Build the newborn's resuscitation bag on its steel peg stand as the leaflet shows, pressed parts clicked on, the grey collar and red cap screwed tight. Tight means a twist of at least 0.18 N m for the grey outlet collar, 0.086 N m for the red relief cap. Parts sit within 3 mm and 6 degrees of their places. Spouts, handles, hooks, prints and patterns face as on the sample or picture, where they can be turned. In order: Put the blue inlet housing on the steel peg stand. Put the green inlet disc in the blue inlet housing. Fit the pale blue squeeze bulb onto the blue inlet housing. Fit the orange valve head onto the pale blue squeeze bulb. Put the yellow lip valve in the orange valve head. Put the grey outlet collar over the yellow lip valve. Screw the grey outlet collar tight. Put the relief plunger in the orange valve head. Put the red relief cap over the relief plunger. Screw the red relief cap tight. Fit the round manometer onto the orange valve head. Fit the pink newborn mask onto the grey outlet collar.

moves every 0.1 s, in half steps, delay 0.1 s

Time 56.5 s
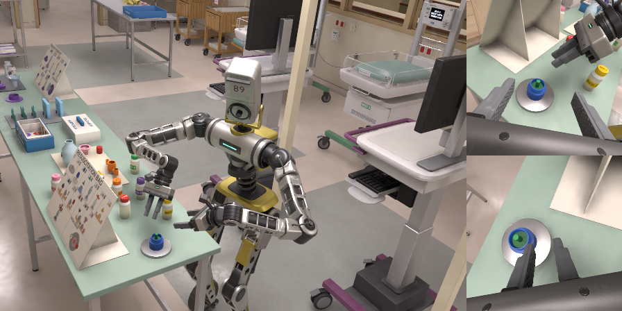C527 R446759613475581447410500543026e419726700 L482746586420545540544500590080e592742583

R428484579500522500500 L478570510503500505500
R426484578500522500500e485474588 L476574511503500505500
R426486578500524500500 L476574509503500505500
R427488580500524500500 L474572510503498505500
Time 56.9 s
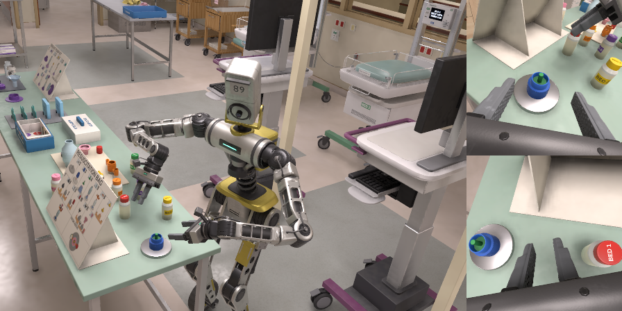C527 R430756630466580452419500558026e416722720 L477762588418540541544500590080e590751587

R427490580501524502500 L475570512503498505500
R427490580501522502500 L480560509502500504500
R427490580500522500500 L485546505502500504500
R428490579500524500500 L489530505
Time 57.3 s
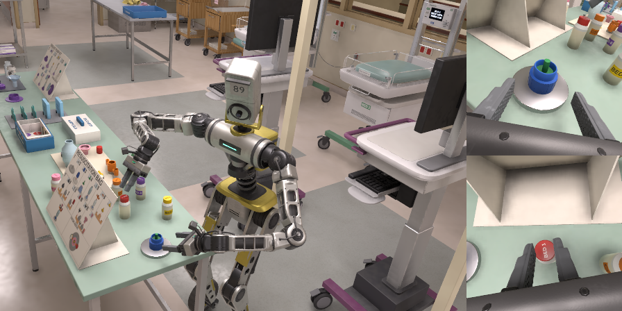C527 R414754648457580458430500572026e419717740 L472775590416537541544500590080e586758592

R427490580501524502500 L493518503
R427490580500524500500 L496512502
R427492580500522500500 L498508501
R427492582499522503500
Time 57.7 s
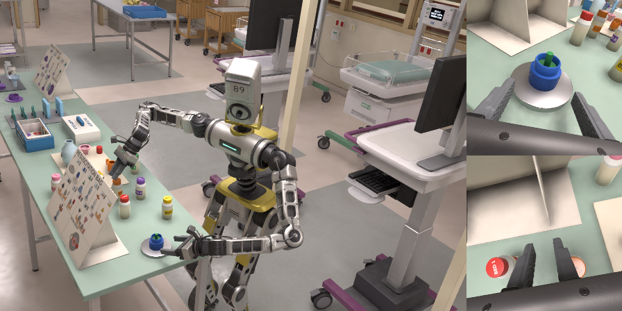C527 R397752666451580466444500583026e425711756 L471778590416536541544500590080e585759593

R427492582499524503500
R429494581500524500500 L500500500
R428494579500524500500
R427494580500524500500
